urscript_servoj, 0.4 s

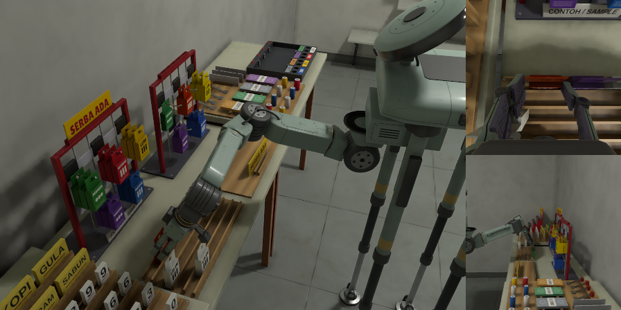R joints -8 108 -95 81 -101 90 -85, 736 422 838, 50 -6 -86, -13 -99 0, 60. Torso joints 527. Base. Camera 369 1159 1729, 18 -79 -59, -97 -23 0
servoj([-0.1321, 1.8849, -1.6658, 1.4085, -1.7714, 1.5760, -1.4883])
rq_move(128)
set_torso([0.527])
set_base([0.000, 0.000, 0.0000])

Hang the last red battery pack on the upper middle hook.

servoj([-0.1262, 1.8839, -1.6617, 1.4136, -1.7709, 1.5705, -1.4848])
rq_move(149)
set_base([0.000, 0.000, -0.0001])
